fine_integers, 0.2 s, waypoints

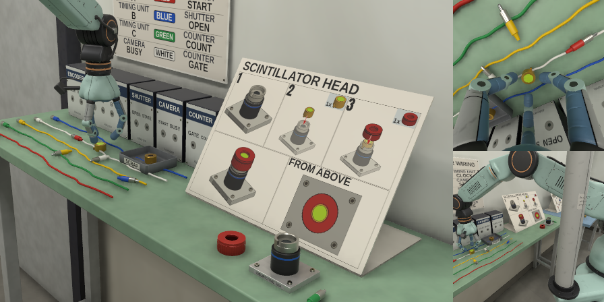R 272 573 40, 0 -1 -100, 40 92 -1, 42, tips 0 -29 147, 25 14 146, -25 14 147. Base. Camera 475 -751 460, 7 94 -33, 100 -7 4
27174,57274,4017,6335,30757,-105,4229,0,-2944,14669,2523,1430,14638,-2518,1437,14692,0,0,0

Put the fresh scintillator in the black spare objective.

26967,57218,3017,7791,30372,6,3234,0,-2444,14669,2123,1230,14638,-2018,1137,14692,-28,0,0
